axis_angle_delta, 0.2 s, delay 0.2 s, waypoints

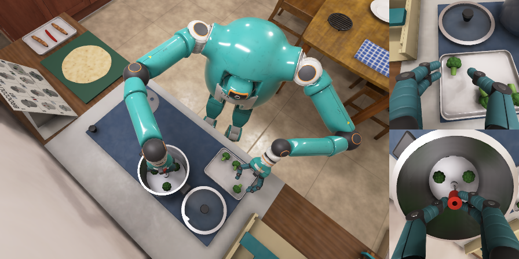R 580 -183 178, 1 2 -100, -52 86 1, 15, tips 0 -17 145, 12 15 147, -12 15 146. L 498 159 82, 57 -28 -77, -47 -88 -2, 50, tips 0 34 146, 12 -33 147, -12 -33 146. Base. Camera 731 -32 1028, -39 -10 -92, -33 94 4

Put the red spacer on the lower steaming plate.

right position: 0.0 0.0 -0.7; gripper: 0.2; thumb: 0.0 1.4 -0.5; index: 0.0 -1.3 -0.5; middle: 0.0 -1.0 -0.3
left position: 0.0 0.0 0.0; rotation: 0.10 0.46 -0.88 0.7; gripper: 5.1; thumb: 0.0 0.0 0.0; index: 0.0 -0.1 0.0; middle: 0.0 0.0 0.0
base: -0.1 0.0 0.0
